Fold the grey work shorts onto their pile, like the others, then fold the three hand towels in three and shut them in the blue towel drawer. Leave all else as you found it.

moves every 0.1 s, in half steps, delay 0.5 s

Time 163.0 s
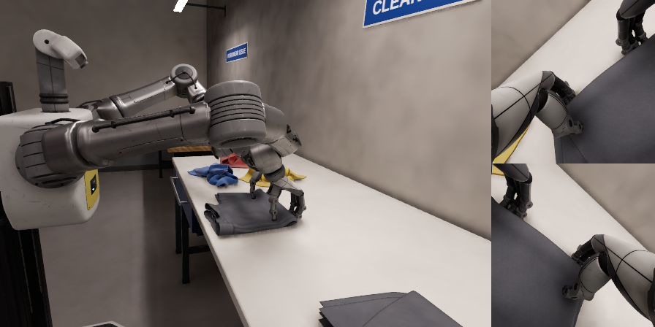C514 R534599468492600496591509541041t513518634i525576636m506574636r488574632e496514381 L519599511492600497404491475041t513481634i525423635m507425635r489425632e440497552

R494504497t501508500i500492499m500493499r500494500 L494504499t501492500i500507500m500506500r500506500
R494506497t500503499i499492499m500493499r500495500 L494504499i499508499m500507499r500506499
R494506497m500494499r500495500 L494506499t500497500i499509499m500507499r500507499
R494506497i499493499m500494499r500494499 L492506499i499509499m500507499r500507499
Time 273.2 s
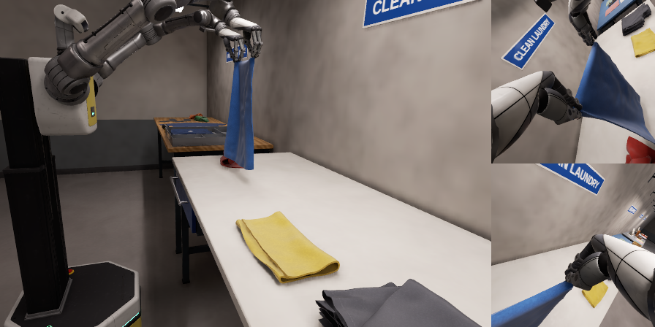C514 R510468563524597509580485441000t517541634i523549634m505554636r489552632e427438502 L489468623525597508421515559000t517459635i526446636m506442635r489449631e374436659

Rt503528487 Lt504465484 B516464500
Rt503528487 Lt504465484 B520456500
Rt503528487 Lt504465484 B523448500
Rt503528487 Lt504465484 B526442500
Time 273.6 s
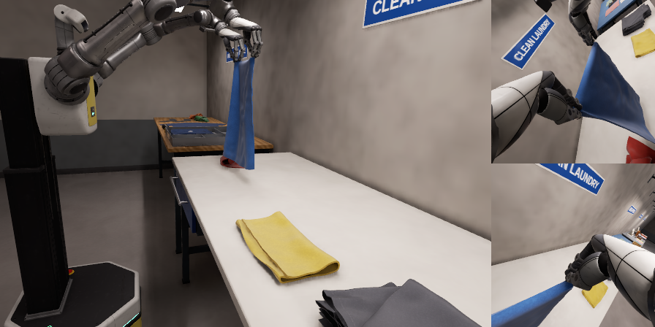C514 R510468562524597508580485441000t517541634i523549634m505554636r489552632e428438502 L489468623525597508421516559000t517459635i526446636m506442635r489449631e374436659

Rt503528487 Lt504465484 B527439500
Rt503528487 Lt504465484 B528438500
Rt503528487 Lt504465484 B528438500
Rt503528487 Lt504465484 B527440500
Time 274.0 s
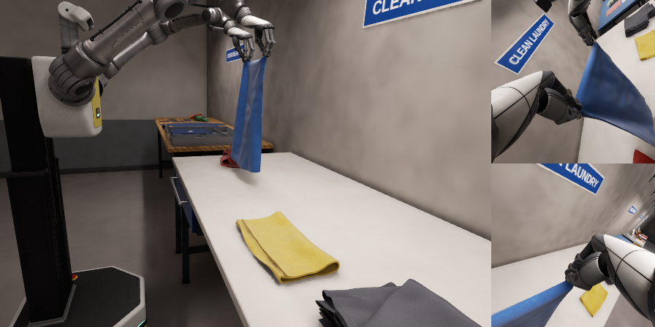C514 R523468549524597508580485441000t517541634i523549634m505554636r489552632e438438491 L502468609525597508421515559000t517459635i526446636m506442635r489449631e385436648

R496498500t503528487 Lt504465484 B525444500
Rt503528487 Lt504465484 B521451500
Rt503528487 Lt504465484 B518459500
Rt503528487 Lt504465484 B514469500
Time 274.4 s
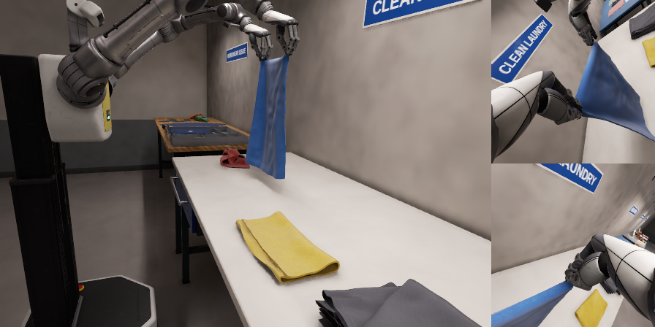C514 R542468529524597509580485441000t517541634i523549634m505554636r489552632e457438471 L521468589525597508421515559000t517459635i526446636m506442635r489449631e403436628

Rt503528487 Lt504465484 B510479500
Rt503528487 Lt504465484 B504490500
Rt503528487 Lt504465484
Rt503528487 Lt504465484
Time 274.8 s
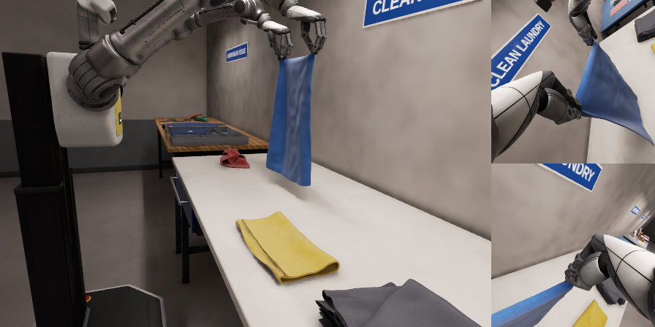C514 R560469510524597509580486441000t517541634i523549634m505554636r489552632e475438452 L539469570524597509421515559000t517459635i526446636m506442635r489449631e421435610

Rt503528487 Lt504465484
Rt503528487 Lt504465484
R503502494t503528487 Lt504465484
Rt503528487 Lt504465484
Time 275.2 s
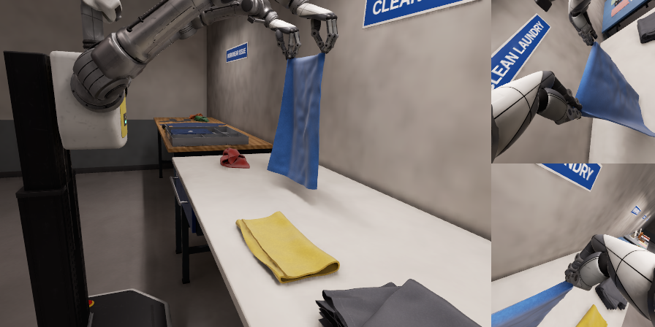C514 R565469505524597509580486441000t517541634i523549634m505554636r489552632e482437445 L544469565524597508421515559000t517459635i526446636m506442635r489449631e428435603

Rt503528487 Lt504465484
Rt503528487 Lt504465484
Rt503528487 Lt504466484
Rt503528487 Lt504466484
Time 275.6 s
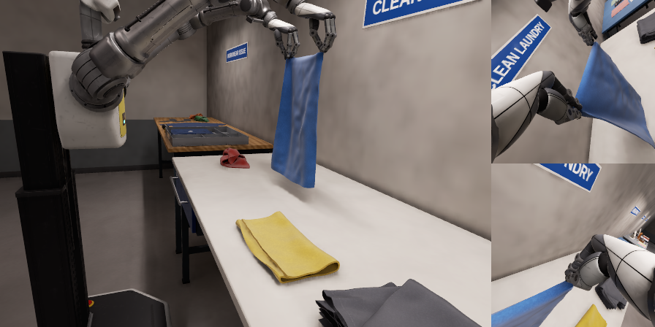C514 R564468505524597509580485441000t517541634i523549634m505554636r489552632e482438445 L543468566525597508421515559000t517459635i526446636m506442635r489449631e428435602

Rt503528487 Lt504465484
Rt503528487 Lt504466484
Rt503528487 Lt504466484
Rt503528487 Lt504466484
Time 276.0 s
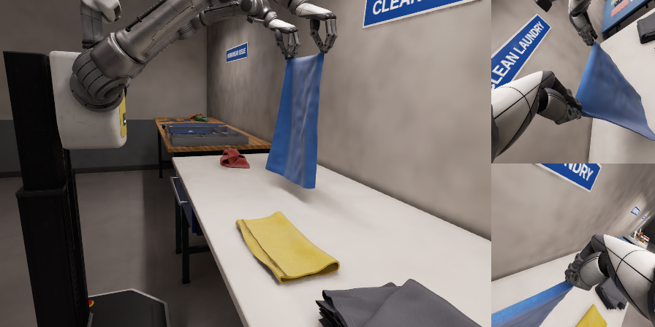C514 R564468505524597509580485441000t517541634i523549634m505554636r489552632e482438445 L543468565525597508421515559000t517459635i526446636m506442635r489449631e428435602

Rt503528487 Lt504466484
Rt503528487 Lt504466484
Rt503528487 Lt504466484
Rt503528487 Lt504466484
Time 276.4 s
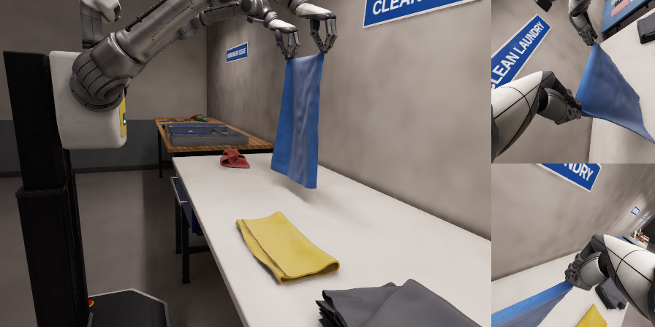C514 R565468505524597509580485441000t517541634i523549634m505554636r489552632e482438445 L543468565525597508421515559000t517459635i526446636m506442635r489449631e428436602

Rt503528487 Lt504466484
R498498500t503528487 Lt504466484
R504500502500500498500t503528487 L504500502500500498500t504466484
R514502505500500496500t503528487 L514502505502500496500t504466484
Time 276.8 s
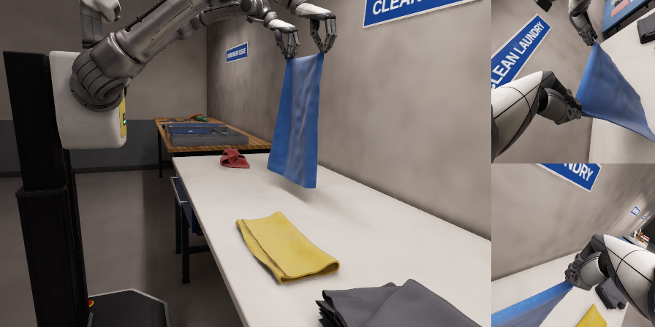C514 R564468505524597509580485441000t517541634i523549634m505554636r489552632e482438445 L543468566525597508421515559000t517459635i526446636m506442635r489449631e428435602

R527506510503500492500t503528487 L527506510503500492500t504466484
R539512516503500488500t503528487 L539512516503498490500t504466484
R537520515505500486500t503528487 L537520513505498486500t504466484
R527526510505500486500t503528487 L527526510505500486500t504466484
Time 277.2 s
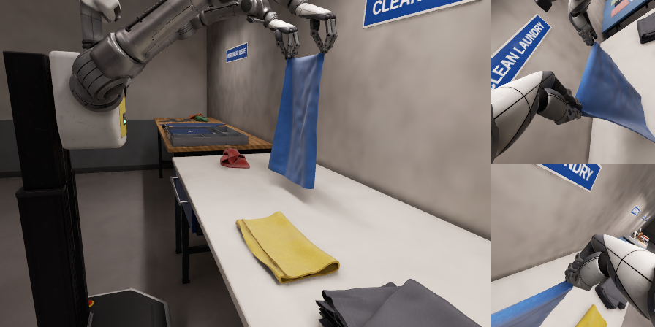C514 R565468505524597509580485441000t517541634i523549634m505554636r489552632e482438445 L543468566525597508421515559000t517459635i526446636m506442635r489449631e428436602

R508532503t503528487 L506532505t504466484e506510505
R490538497500500500500t503528487 L488540499500500500500t504466484
R477546492498500504500t503528487 L476546494498500504500t504467485m500509496
R473552492497500506500t503528488 L471554491497500508500t503474487
